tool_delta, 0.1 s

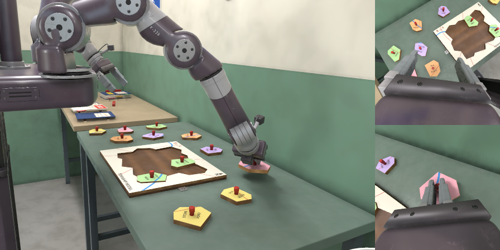R 233 364 993, 36 60 72, 89 0 -45, 14. L -288 178 1339, 67 73 -10, -29 13 -95, 94. Base. Camera 431, 1 25 97, 100 -2 0

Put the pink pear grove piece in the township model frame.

R520468491505500497487 L500500500500500500500 B500500500
